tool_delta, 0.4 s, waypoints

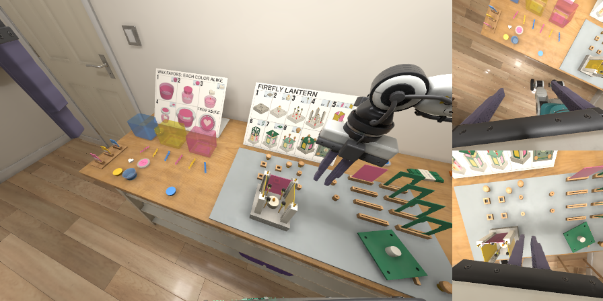R 278 364 246, -1 100 0, 83 0 -56, 18. L -300 139 169, 0 100 0, 98 0 22, 128. Base. Camera 542, 0 72 70, 100 0 0

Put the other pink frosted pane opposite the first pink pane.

R592566504500500569500 L500499500500500501500 B500500500
